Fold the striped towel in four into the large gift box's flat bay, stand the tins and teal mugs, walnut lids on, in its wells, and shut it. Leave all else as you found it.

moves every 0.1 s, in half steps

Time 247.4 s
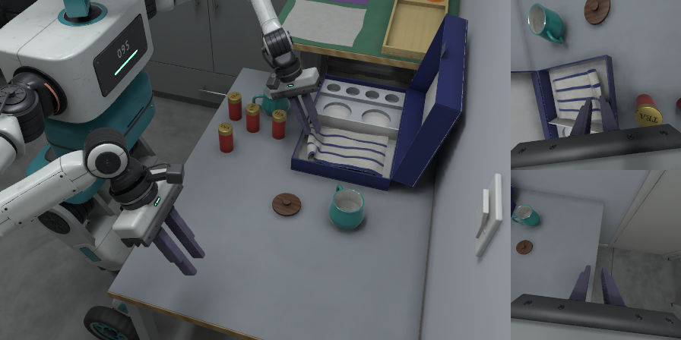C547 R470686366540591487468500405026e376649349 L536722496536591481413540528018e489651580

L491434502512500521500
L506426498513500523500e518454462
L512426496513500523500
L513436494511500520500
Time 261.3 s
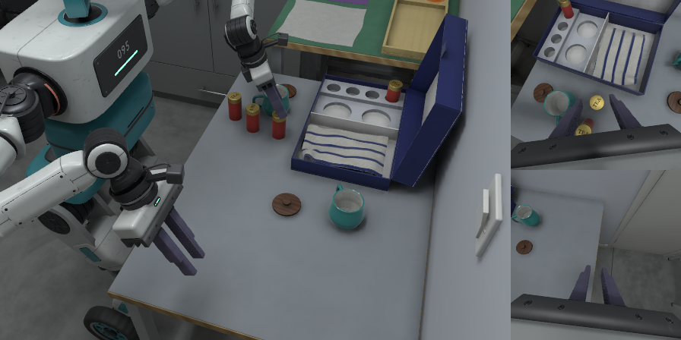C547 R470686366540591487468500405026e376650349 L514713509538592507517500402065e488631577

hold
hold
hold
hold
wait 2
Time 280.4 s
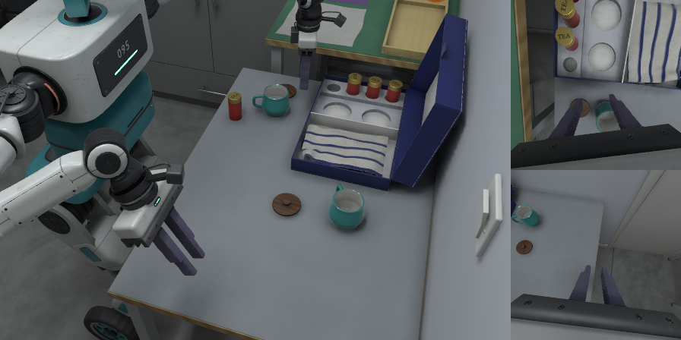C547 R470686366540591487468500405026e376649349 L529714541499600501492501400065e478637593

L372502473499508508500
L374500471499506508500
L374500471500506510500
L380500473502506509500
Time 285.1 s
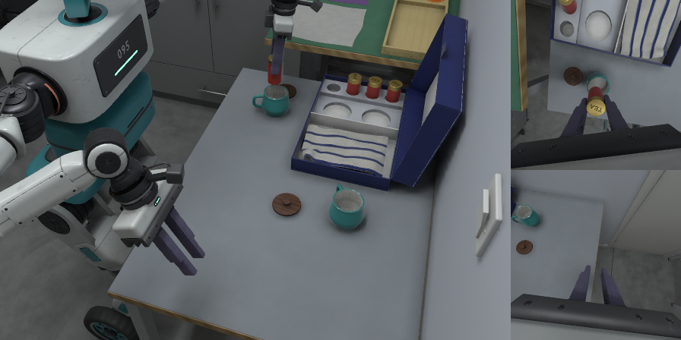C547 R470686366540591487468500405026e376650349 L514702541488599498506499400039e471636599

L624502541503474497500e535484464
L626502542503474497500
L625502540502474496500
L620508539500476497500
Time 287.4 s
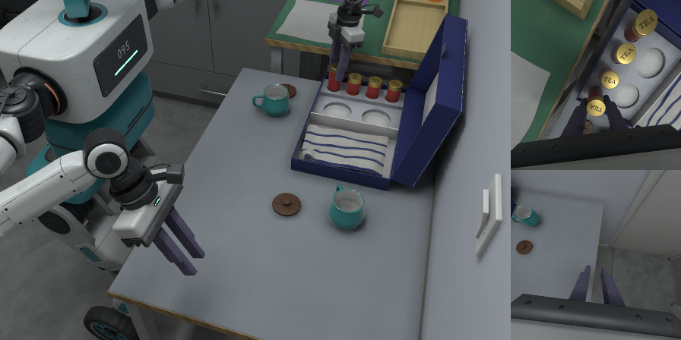C547 R470686366540591487468500405026e376650349 L558720555490599497534500406039e492642574

L500506500
L500506500
L500508500
L500510500
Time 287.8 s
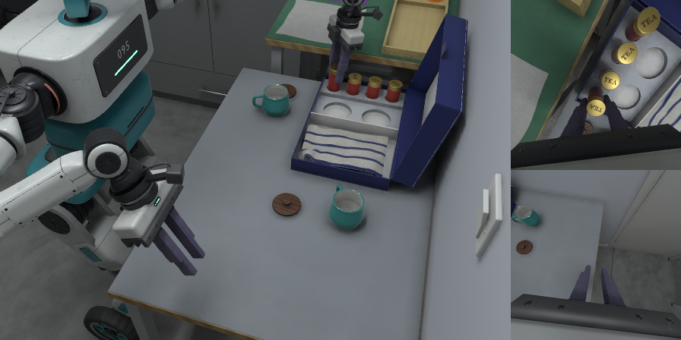C547 R470686366540591487468500405026e376650349 L558721555490599497534500406039e492643574

L500510500
L500510500
L500510500
L500508500
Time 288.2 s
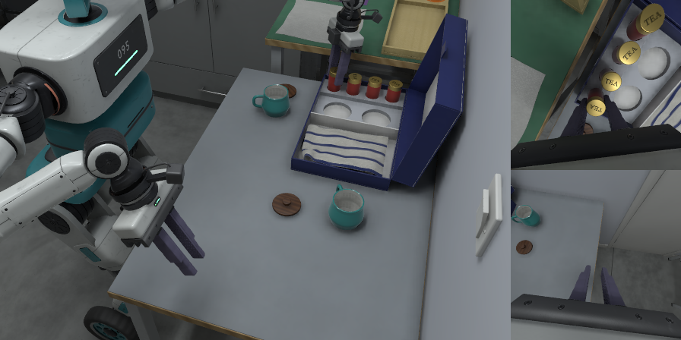C547 R470686366540591487468500405026e376650349 L558724555490599497534500406039e492644574

L500508500
L500510500
L502510499
L502510499
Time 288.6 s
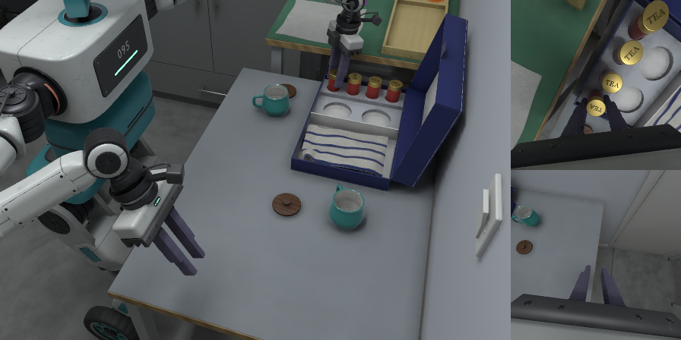C547 R470686366540591487468500405026e376650349 L558726555490599497534500406039e492645574

hold
hold
L500502500500500500510
hold
hold
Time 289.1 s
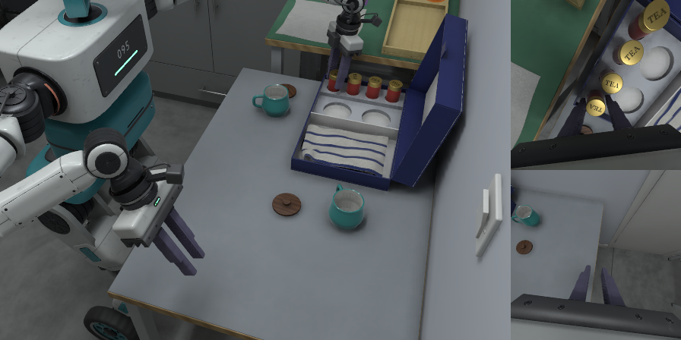C547 R470686366540591487468500405026e376650349 L558726555490599497534500406049e492645573

hold
L500498500
L500480500
L498460501
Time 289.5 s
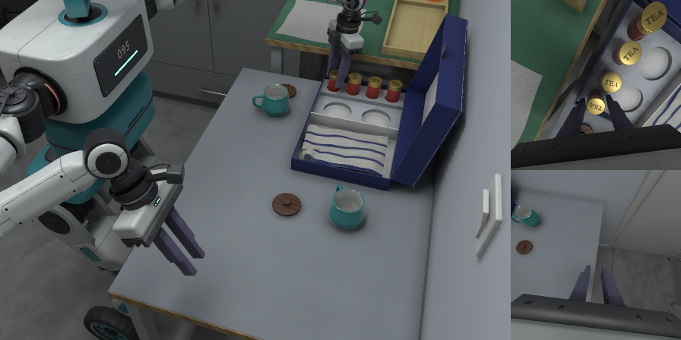C547 R470686366540591487468500405026e376650349 L558724555490599497534500406049e492645574

L489440496500502497500
L474432490501506494506e472452541
L452452482502510490500e458458560
L432480473503514487500e450480572
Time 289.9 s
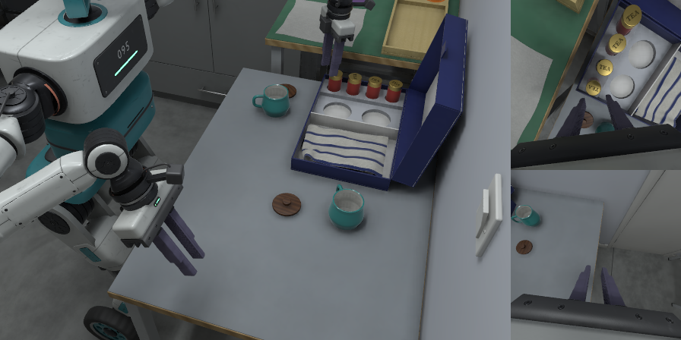C547 R470686366540591487468501405026e376650349 L550712552496600499529500404051e486637582

L419496467501516486500
L414500464501518486500
L411506464501520486540
L413510463501520486540
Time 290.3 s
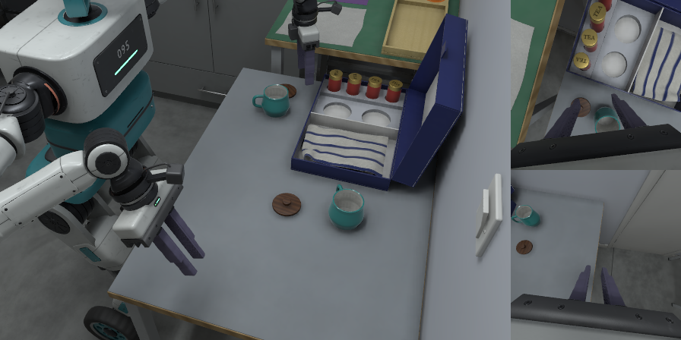C547 R470686366540591487468501405026e376649349 L532713545509600500515499401086e474637597

L416512463501518486533
L420514465501518486500
L428514468503516487500
L441512475501512492500
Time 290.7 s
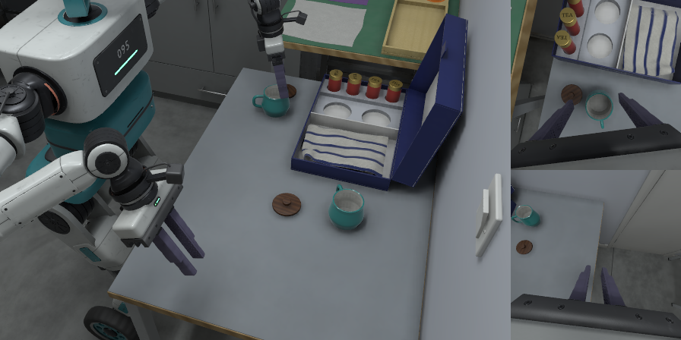C547 R470686366540591487468500405026e376649349 L515715538520598500503500400108e467641603

L462508485501508494500
hold
hold
L500500500
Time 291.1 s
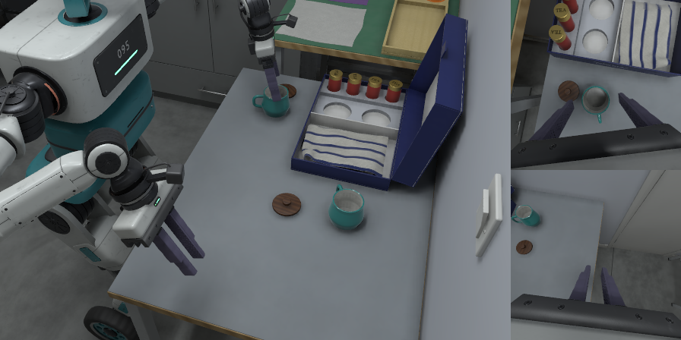C547 R470686366540591487468500405026e376649349 L512716536522598500500500400108e466641604

hold
hold
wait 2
L500518500
L501536502501502502500
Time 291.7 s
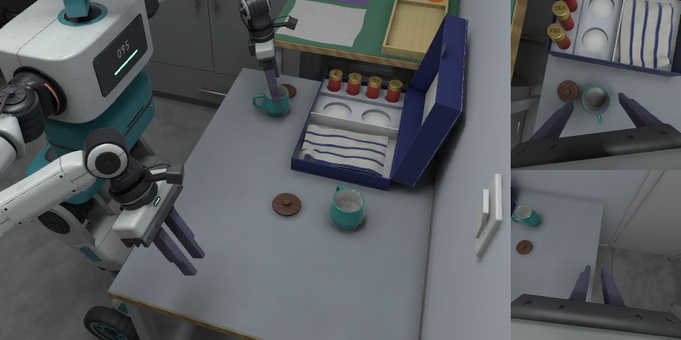C547 R470686366540591487468500405026e376649349 L512719536521598500500500400108e466642604

L503544500
L504542502e508500494
L501536502
L503526500
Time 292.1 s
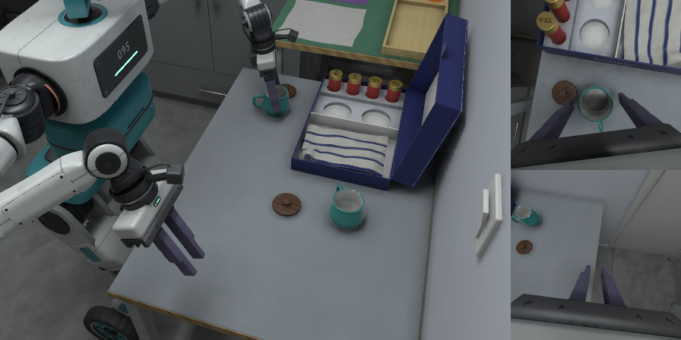C547 R470686366540591487468500405026e376650349 L513727537521598500499500400108e468642603

L500516500
hold
hold
L500500500500500500460
L500500500500500500460
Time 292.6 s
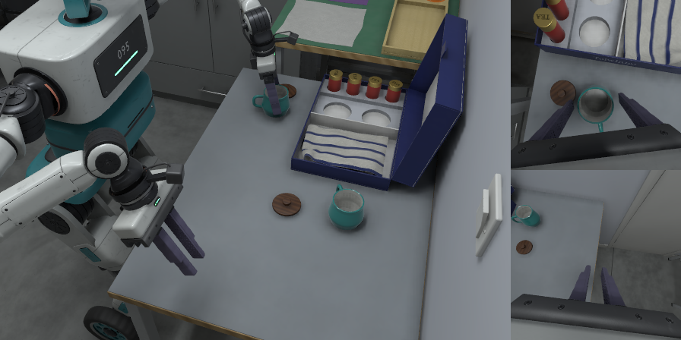C547 R470686366540591487468500405026e376650349 L513729537521598500500500400108e468643603

L500500500500500500460
hold
L500500500500500500460
L502500499500500500490
L502500499500500500490
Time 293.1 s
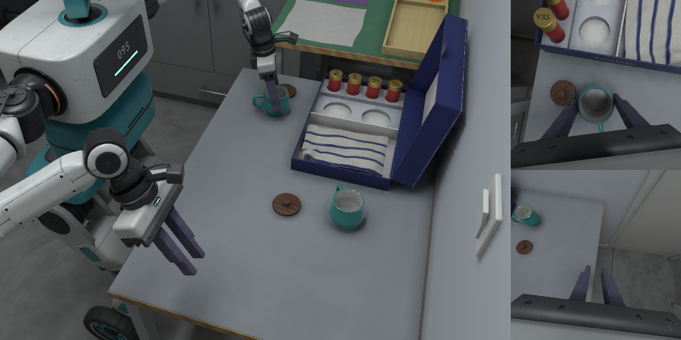C547 R470686366540591487468500405026e376650349 L513729537520598500500500400082e469643602

L500500500500500500490
hold
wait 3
L502480499
L502458499
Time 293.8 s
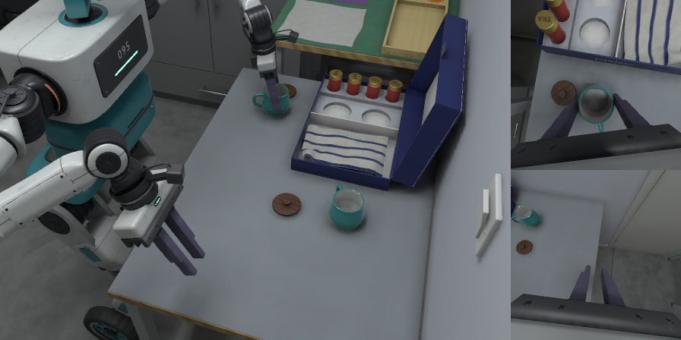C547 R470686366540591487468500405026e376650349 L513726537521598500499500400082e468643603

L504436499
L512424498500496500500
L545432495500490500500
L581452491500482500500e539466463
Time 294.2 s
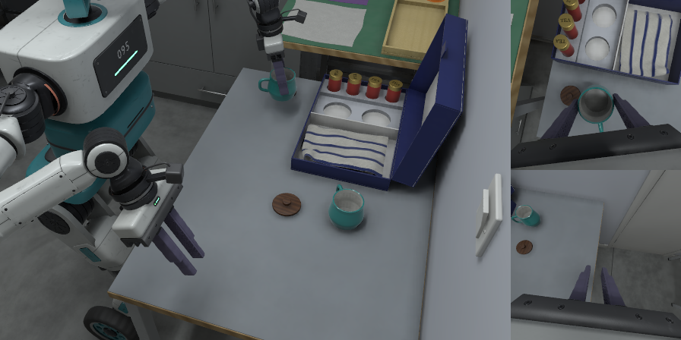C547 R470686366540591487468500405026e376650349 L520712536520598501505500400082e469639602

L605476487500476500500e556466445
L618492487500474497500e559474436
L621500487500472497500e560484428
L618504487500474497500e558492422
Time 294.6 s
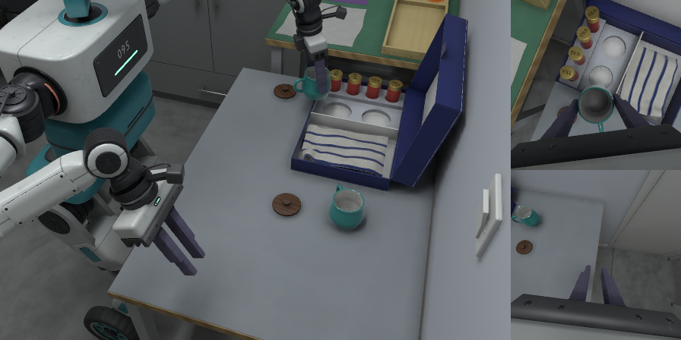C547 R470686366540591487468500405026e376650349 L545710533519598505525500403082e482633588

L601520488500478497500e549504430
L576538489500484497500
L546546496
L520542499
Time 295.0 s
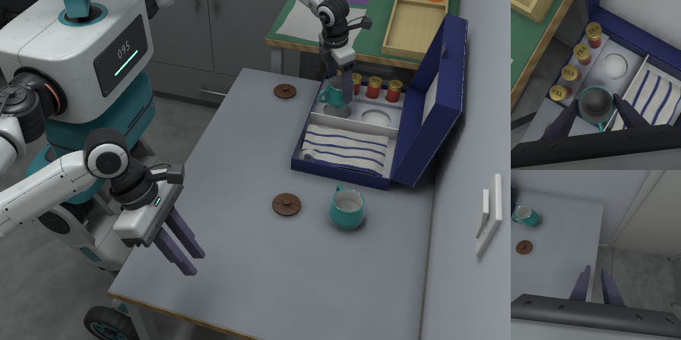C547 R470686366540591487468500405026e376650349 L559718531519598507534500406082e490636575

L504524502
hold
L498500501
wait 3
L500498500
hold
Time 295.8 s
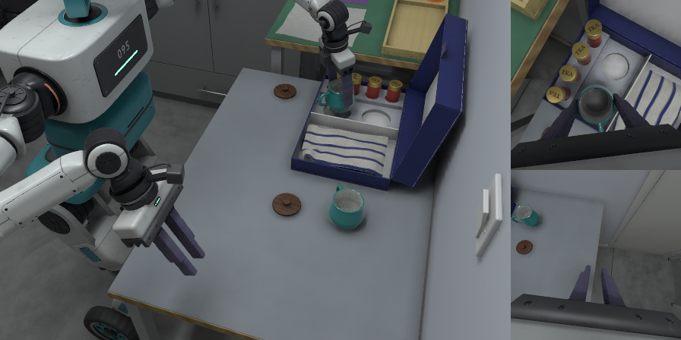C547 R470686366540591487468500405026e376650349 L559720531519598507534500406082e491637575

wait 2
L500502500
L498508501
L500510503
L501510502
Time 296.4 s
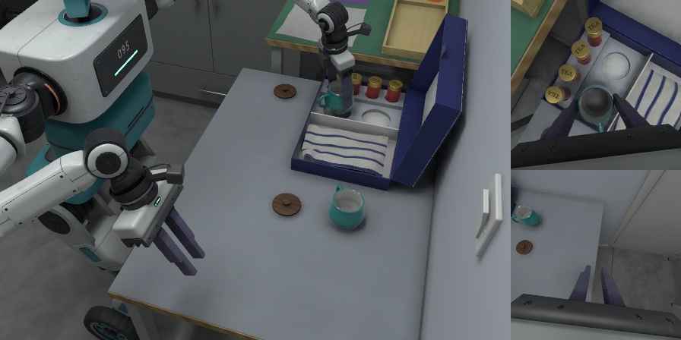C547 R470686366540591487468500405026e376650349 L559722532519598507534500406082e491638575

L500510500
L499508498
L500508500
L500506500
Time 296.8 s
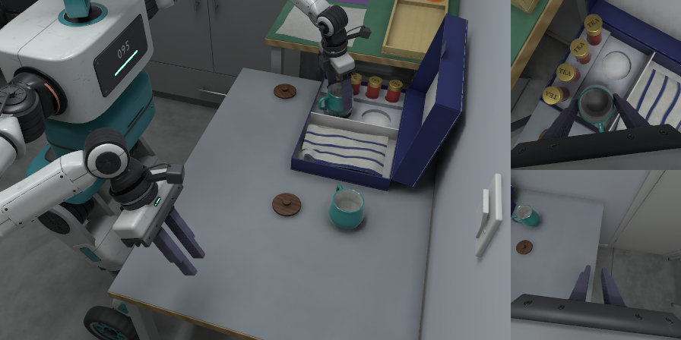C547 R470686366540591487468500405026e376650349 L559724532519598507534500406082e491639574

L500506500
L500504500
L500504500
L500504500
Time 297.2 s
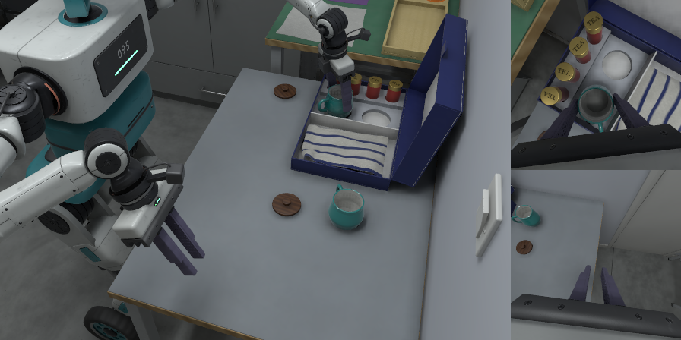C547 R470686366540591487468500405026e376650349 L559725532519598507534500406082e491640574

L500506500
L499506498
L499506498
L500506500
